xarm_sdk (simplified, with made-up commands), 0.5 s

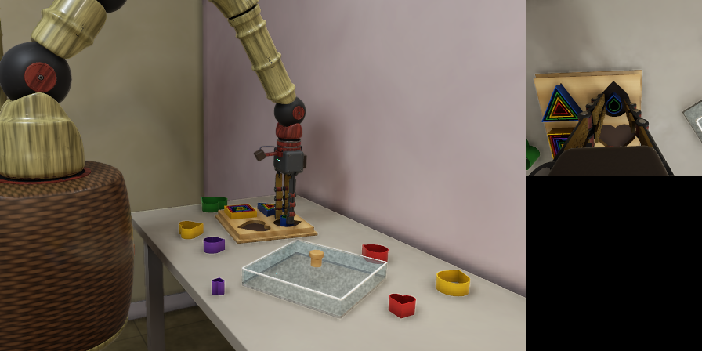R 636 13 48, 0 1 -100, -20 -98 -1, 38. Base. Camera -90 -1054 446, 51 83 -22, 86 -52 2
arm.set_servo_cartesian([636.3, 12.7, 47.9, -179.7, 0.0, -11.3])
arm.set_gripper_position(247)
base.move(0.0, 0.0, 0.0)

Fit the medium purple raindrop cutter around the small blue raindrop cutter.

arm.set_servo_cartesian([635.6, 12.4, 58.5, -179.7, 0.0, -11.3])
arm.set_gripper_position(356)
base.move(-0.1, -0.2, 0.0)
